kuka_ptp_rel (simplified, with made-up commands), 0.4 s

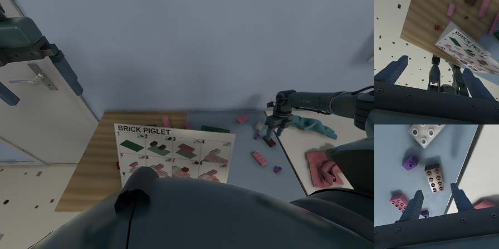R joints 68 61 -106 55 -81 70 -13, 394 -550 820, -26 -3 -97, 11 -99 0, 56. L joints 124 47 -100 106 116 -98 59, 407 199 1224, 0 0 -100, 0 -100 0, 110. Torso joints 482. Base. Head -15 50. Camera 104 -20 1405, 62 -17 -77, -26 -97 0

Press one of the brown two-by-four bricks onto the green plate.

R: PTP_REL {A1 -1.17, A2 -1.09, A3 0.16, A4 -1.70, A5 0.53, A6 -0.75, A7 -0.66}
L: PTP_REL {A1 -0.02, A2 -0.04, A3 -0.01, A4 -0.06, A5 0.00, A6 0.00, A7 -0.02}
